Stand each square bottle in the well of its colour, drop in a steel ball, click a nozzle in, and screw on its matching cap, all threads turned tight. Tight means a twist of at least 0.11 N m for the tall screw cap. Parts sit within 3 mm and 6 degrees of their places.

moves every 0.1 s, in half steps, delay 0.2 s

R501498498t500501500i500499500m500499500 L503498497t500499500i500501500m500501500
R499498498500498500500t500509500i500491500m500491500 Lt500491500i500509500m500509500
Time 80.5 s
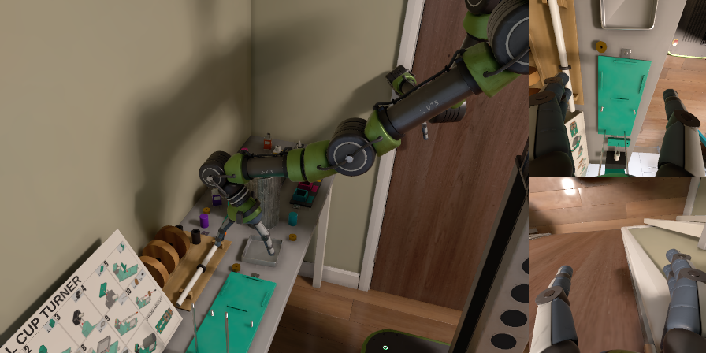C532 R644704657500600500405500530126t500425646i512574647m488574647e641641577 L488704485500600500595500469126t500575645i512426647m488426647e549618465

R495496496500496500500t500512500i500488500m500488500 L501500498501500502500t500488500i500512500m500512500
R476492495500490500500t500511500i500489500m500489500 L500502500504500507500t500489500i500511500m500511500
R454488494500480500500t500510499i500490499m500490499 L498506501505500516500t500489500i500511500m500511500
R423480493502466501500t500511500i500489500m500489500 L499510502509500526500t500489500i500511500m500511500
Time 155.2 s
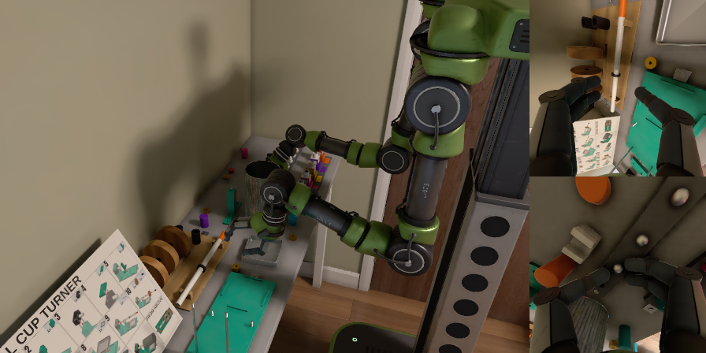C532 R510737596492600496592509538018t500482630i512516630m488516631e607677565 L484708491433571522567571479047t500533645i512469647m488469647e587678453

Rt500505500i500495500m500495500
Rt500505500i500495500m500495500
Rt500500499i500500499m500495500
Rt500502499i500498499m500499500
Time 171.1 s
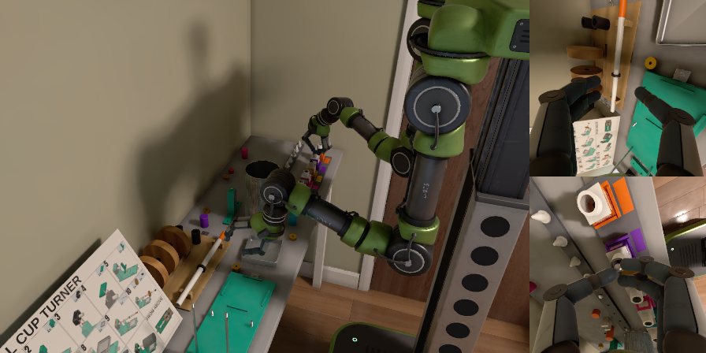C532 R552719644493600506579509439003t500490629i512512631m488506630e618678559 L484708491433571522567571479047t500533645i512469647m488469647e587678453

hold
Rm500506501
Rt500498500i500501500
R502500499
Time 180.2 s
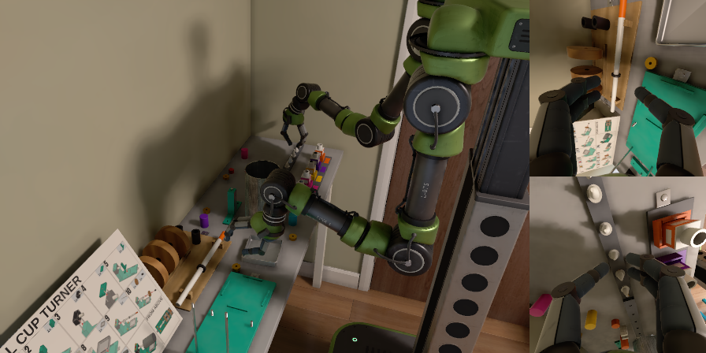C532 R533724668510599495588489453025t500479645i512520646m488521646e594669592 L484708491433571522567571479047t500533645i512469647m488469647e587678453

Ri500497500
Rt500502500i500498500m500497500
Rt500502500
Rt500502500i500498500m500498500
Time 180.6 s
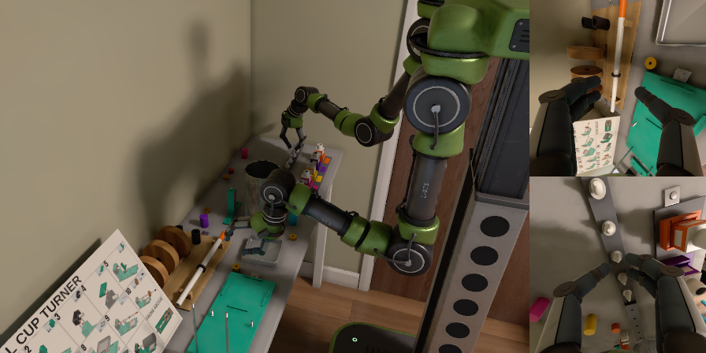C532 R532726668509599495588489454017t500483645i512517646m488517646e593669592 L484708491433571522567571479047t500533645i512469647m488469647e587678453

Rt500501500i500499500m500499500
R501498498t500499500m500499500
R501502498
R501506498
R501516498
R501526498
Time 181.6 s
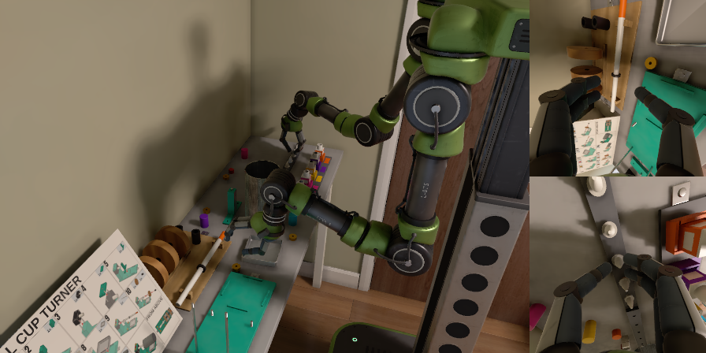C532 R532731668510599495588489454016t500483645i512516646m488516646e593669592 L484708491433571522567571479047t500533645i512469647m488469647e587678453

hold
hold
hold
R502498499t500503500i500497500m500496500
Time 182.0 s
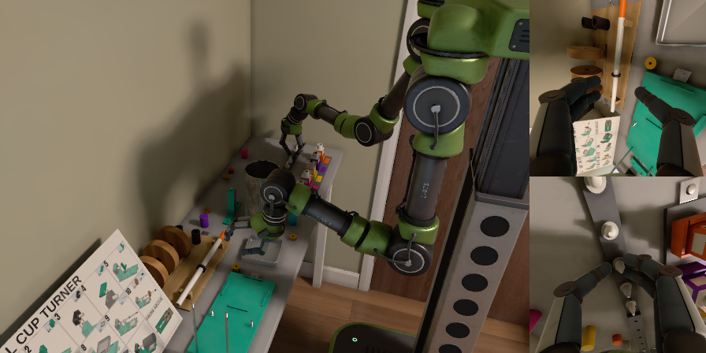C532 R532733668509599495588489454016t500483645i512516646m488516646e593669593 L484708491433571522567571479047t500533645i512469647m488469647e587678453

Rt500504500i500496500
Rt500504500m500495500
Rt500504500i500496500m500495500
Rt500504500i500496500m500495500
Rt500499500i500496500m500499500
Rt500499500i500495500
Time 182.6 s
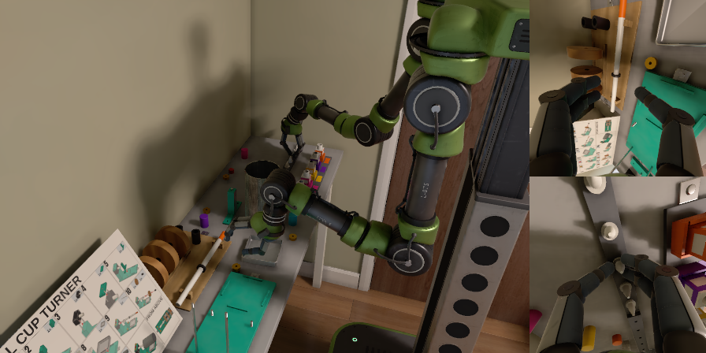C532 R532733668509599495588489454007t500488645i512512646m488511647e593669593 L484708491433571522567571479047t500533645i512469647m488469647e587678453

R502498499t500502499i500499499m500497499
Rt500505499i500498499m500496499
hold
R501494498
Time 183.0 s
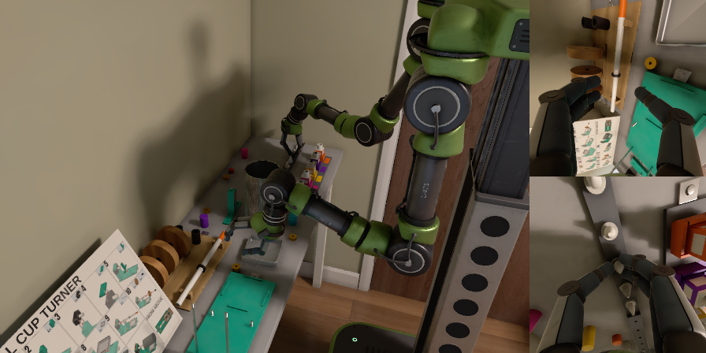C532 R532733668509599495588489454007t500487645i512510647m488510647e593669593 L484708491433571522567571479047t500533645i512469647m488469647e587678453

R503486497
R505470491502498501500
R508454480500496500500
R516440455500488500500
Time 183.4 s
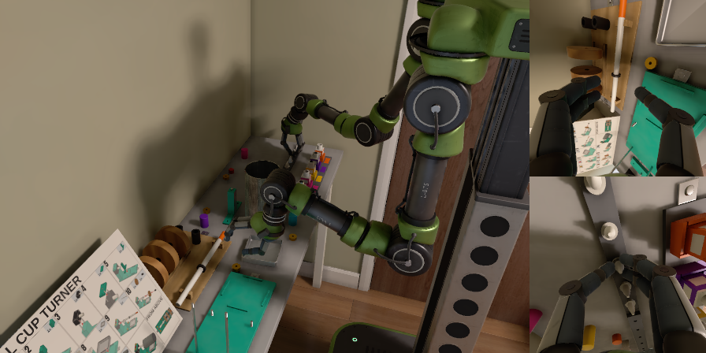C532 R532732668509599495588489454005t500488646i512511647m488511647e593669593 L484708491433571522567571479047t500533645i512469647m488469647e587678453

R524430428500482500500
R534428402500476500500
R541430385500474500500
R545436378500472500500
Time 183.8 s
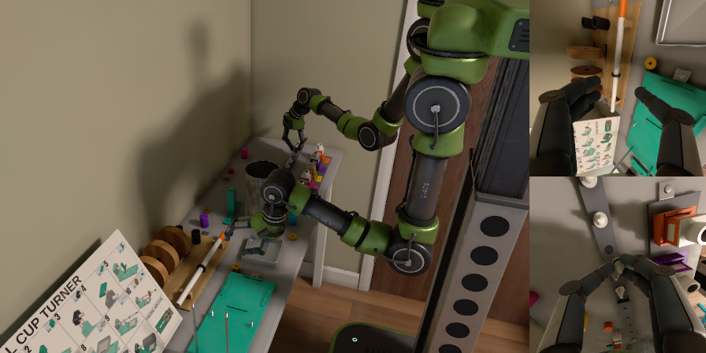C532 R534724662509599496591490459005t500488646i512511647m488511647e597672587 L484708491433571522567571479047t500533645i512469647m488469647e587678453

R545442378498470499500
R541454385498472499500
R537468400498476499500
R527490425498482499500
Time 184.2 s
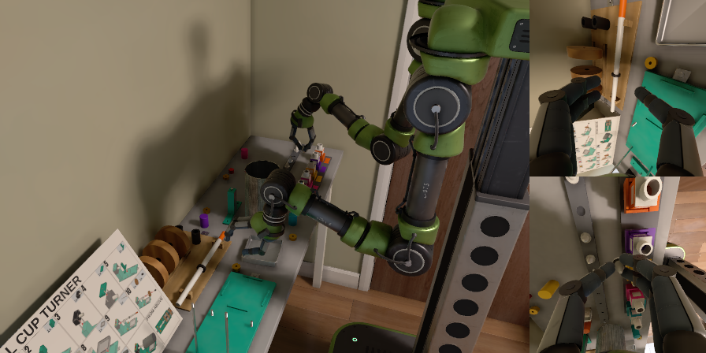C532 R541713642509600498596491474005t500488646i512511647m488511647e606676574 L484708491433571522567571479047t500533645i512469647m488469647e587678453

R520508449498488499500
R513514472
R506514487
hold
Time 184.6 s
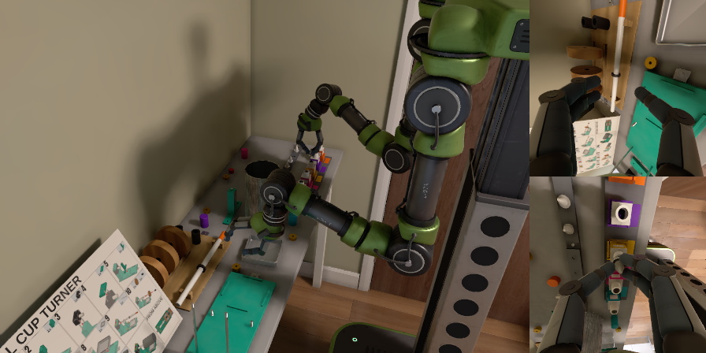C532 R546710628510600499599490486005t500488646i512511647m488511647e613678564 L484708491433571522567571479047t500533645i512469647m488469647e587678453

hold
hold
hold
R500504500
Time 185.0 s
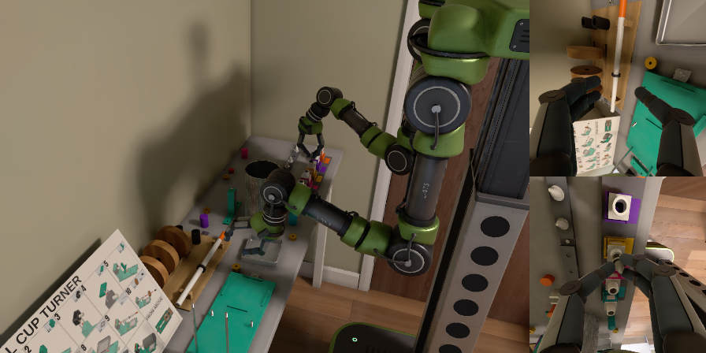C532 R547712627510599499599490486005t500488646i512511647m488511647e614678563 L484708491433571522567571479047t500533645i512469647m488469647e587678453

R500510500500498500500
R500512500
R502510501
R502510501
R502510499
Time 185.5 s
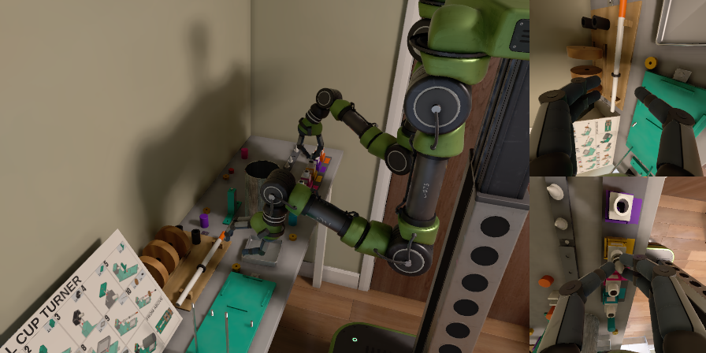C532 R546713627510599499599490487005t500488646i512511647m488511647e614678563 L484708491433571522567571479047t500533645i512469647m488469647e587678453

R502510499
R502510499
hold
R502508499
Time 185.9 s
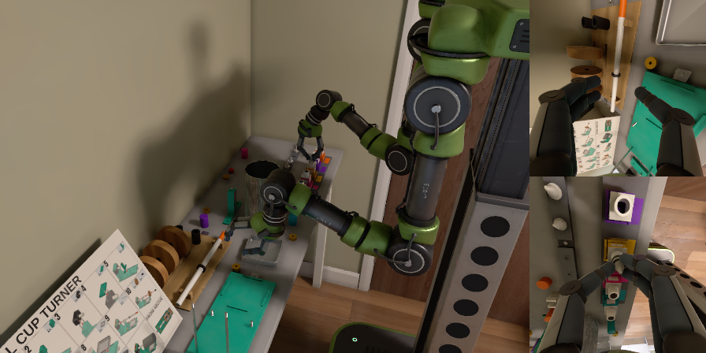C532 R546715627510599499599490487005t500489645i512511647m488511647e614678563 L484708491433571522567571479047t500533645i512469647m488469647e587678453

hold
hold
hold
R504512499
R506520500
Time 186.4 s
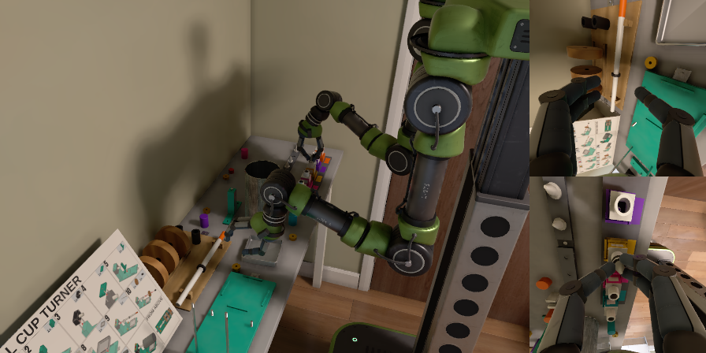C532 R546715627510600499599490487005t500489645i512511647m488511647e614678563 L484708491433571522567571479047t500533645i512469647m488469647e587678453

R507528498
R509534498
R511540499
R511542499499500498500
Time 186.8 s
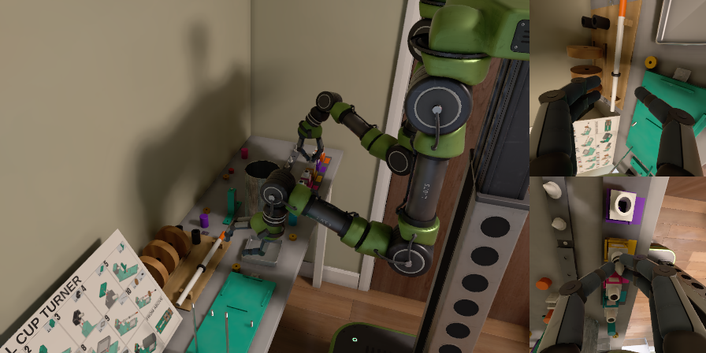C532 R546716627509600499599491487005t500489645i512511646m488510647e614678563 L484708491433571522567571479047t500533645i512469647m488469647e587678453

R511542499
hold
R507524498
R504512499
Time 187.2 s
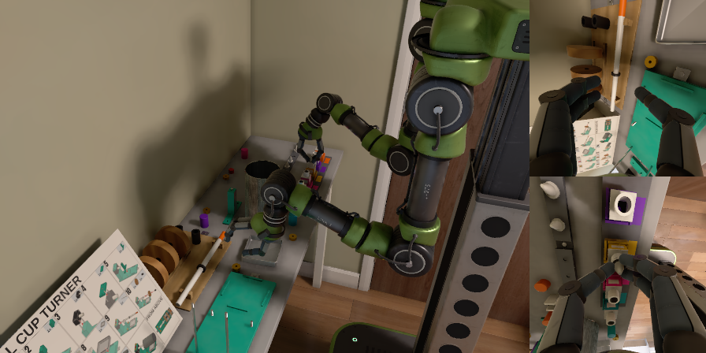C532 R547717627509600500599491487005t500489645i512510646m488510646e615678562 L484708491432570522567571479047t500533645i512469647m488469647e587678453

R502504501
R502496501
R502496499
hold
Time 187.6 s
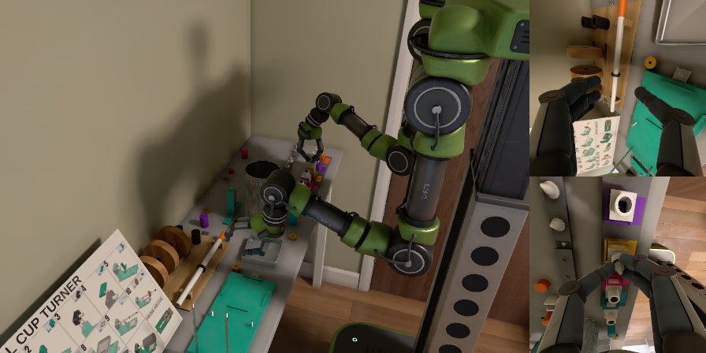C532 R546717627510599499599490487005t500489645i512511647m488511647e614678563 L483708491433571522567571479047t500533645i512469647m488469647e587678453

hold
hold
hold
hold
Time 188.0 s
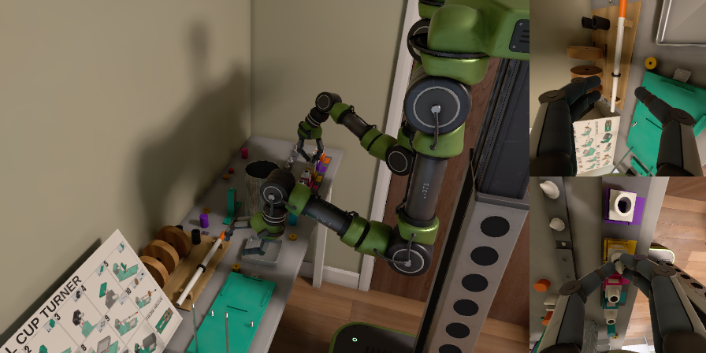C532 R546717627510599499599490487005t500489645i512511647m488511647e614678563 L484708491433571522567571479047t500533645i512469647m488469647e587678453

hold
hold
R502500501
hold
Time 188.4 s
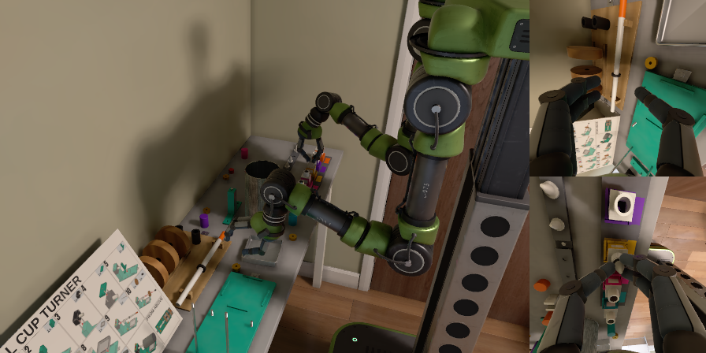C532 R547717627510599499599490487005t500489645i512511647m488511647e614678563 L484708491433571522567571479047t500533645i512469647m488469647e587678453

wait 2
Rm500496498
Rt500499500i500500499m500500499
Rt500496500i500504499m500504499
Rt500494500i500505500m500505500
Rt500494500m500505500
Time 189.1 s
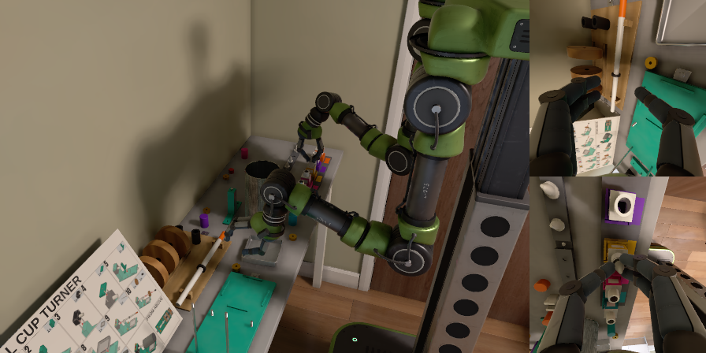C532 R546717627510599499599490487006t500488645i512511647m488511647e614678563 L484708491433571522567571479047t500533645i512469647m488469647e587678453

hold
Rt500499500i500501500
hold
R501496498
R501492498
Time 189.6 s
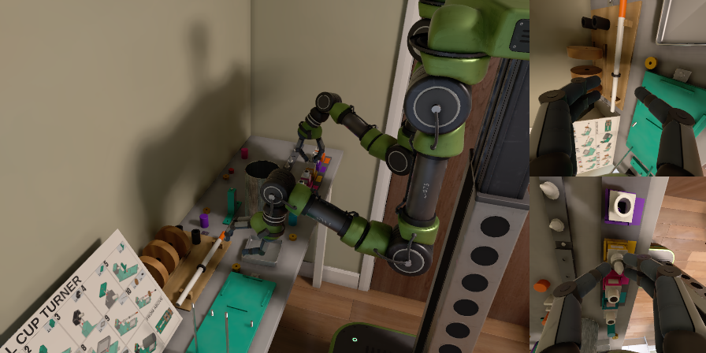C532 R547717627510599499599489487017t500482645i512516647m488516647e614678563 L484708491433571522567571479047t500533645i512469647m488469647e587678453

R501478498
R502462499
R491452508500498500500
R473456521498494499500
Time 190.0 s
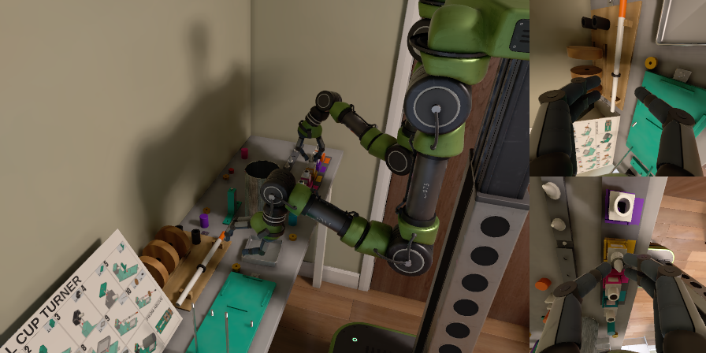C532 R546715627510599499599490487017t500483645i512516647m488516647e614678563 L484708491433571522567571479047t500533645i512469647m488469647e587678453

R449478539498488499500
R429514556498484499500
R417548567500482500500
R415572568502480501500
